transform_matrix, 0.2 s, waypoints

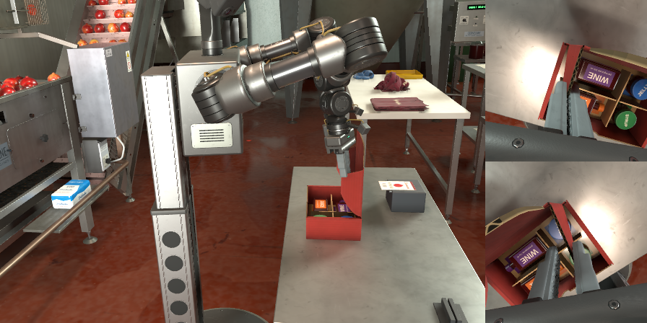R 434 -161 214, 14 -10 -98, -55 -84 1, 16. L 463 39 200, 18 0 -98, -4 -100 0, 2. Base. Camera 148 -1401 705, -1 94 -34, 100 0 -4
right matrix: 0.826 -0.546 0.143 0.434 -0.537 -0.838 -0.100 -0.161 0.174 0.005 -0.985 0.214; gripper: 0.016
left matrix: 0.984 -0.041 0.175 0.463 -0.041 -0.999 -0.003 0.039 0.175 -0.005 -0.984 0.200; gripper: 0.002
base: 0.000 0.000 0.000

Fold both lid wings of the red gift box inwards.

right matrix: 0.733 -0.669 0.121 0.437 -0.668 -0.742 -0.055 -0.142 0.126 -0.041 -0.991 0.261; gripper: 0.012
left matrix: 0.915 -0.368 0.165 0.467 -0.363 -0.930 -0.062 0.056 0.176 -0.003 -0.984 0.200; gripper: 0.000
